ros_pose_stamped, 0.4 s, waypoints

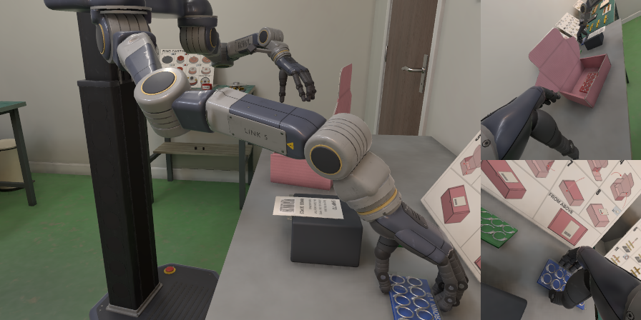R 684 -476 815, 0 0 -100, 100 5 0, 53, tips 16 16 124, 21 83 125, 4 84 125, -13 84 122, -28 82 109. L 397 220 965, 13 -12 -98, -74 65 -17, 96, tips 15 12 123, 21 -106 124, 4 -106 125, -13 -107 122, -27 -101 104. Base. Camera 587 -973 1158, -28 91 -32, 96 29 -1
right_pose: {position: {x: 0.6840, y: -0.4765, z: 0.8155}, orientation: {x: -0.689, y: -0.725, z: -0.001, w: 0.000}}
right_gripper: {position: 0.0532}
right_thumb: {thumb_x: 0.0159, thumb_y: 0.0157, thumb_z: 0.1244}
right_index: {index_x: 0.0208, index_y: 0.0835, index_z: 0.1254}
right_middle: {middle_x: 0.0039, middle_y: 0.0842, middle_z: 0.1252}
right_ring: {ring_x: -0.0126, ring_y: 0.0842, ring_z: 0.1217}
right_little: {little_x: -0.0277, little_y: 0.0823, little_z: 0.1091}
left_pose: {position: {x: 0.3970, y: 0.2202, z: 0.9650}, orientation: {x: -0.413, y: 0.907, z: -0.080, w: 0.035}}
left_gripper: {position: 0.0960}
left_thumb: {thumb_x: 0.0147, thumb_y: 0.0121, thumb_z: 0.1230}
left_index: {index_x: 0.0206, index_y: -0.1057, index_z: 0.1242}
left_middle: {middle_x: 0.0041, middle_y: -0.1063, middle_z: 0.1253}
left_ring: {ring_x: -0.0125, ring_y: -0.1068, ring_z: 0.1216}
left_little: {little_x: -0.0271, little_y: -0.1010, little_z: 0.1040}
base: {forward: 0.0000, left: 0.0000, turn_left: 0.000}

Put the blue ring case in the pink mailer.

right_pose: {position: {x: 0.6840, y: -0.4767, z: 0.8469}, orientation: {x: -0.689, y: -0.725, z: -0.001, w: 0.000}}
right_gripper: {position: 0.0385}
right_thumb: {thumb_x: 0.0159, thumb_y: 0.0338, thumb_z: 0.1213}
right_index: {index_x: 0.0208, index_y: 0.0737, index_z: 0.1247}
right_middle: {middle_x: 0.0039, middle_y: 0.0788, middle_z: 0.1243}
right_ring: {ring_x: -0.0125, ring_y: 0.0803, ring_z: 0.1217}
right_little: {little_x: -0.0276, little_y: 0.0822, little_z: 0.1091}
left_pose: {position: {x: 0.3970, y: 0.2202, z: 0.9649}, orientation: {x: -0.413, y: 0.907, z: -0.080, w: 0.035}}
left_thumb: {thumb_x: 0.0148, thumb_y: 0.0121, thumb_z: 0.1231}
left_index: {index_x: 0.0206, index_y: -0.1057, index_z: 0.1244}
left_middle: {middle_x: 0.0040, middle_y: -0.1058, middle_z: 0.1251}
left_ring: {ring_x: -0.0127, ring_y: -0.1063, ring_z: 0.1219}
left_little: {little_x: -0.0277, little_y: -0.1041, little_z: 0.1027}
base: {forward: 0.0000, left: -0.0002, turn_left: 0.000}
